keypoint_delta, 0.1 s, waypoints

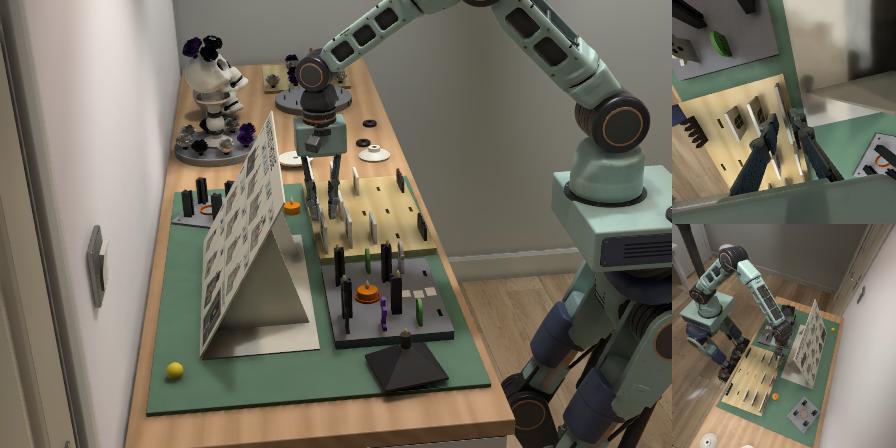R -56 818 1775, -1 100 1, -99 -1 -13, 22. Base. Camera 918, -2 43 90, 100 4 0

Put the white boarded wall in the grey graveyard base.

R500520501478500496521501502 B500500500
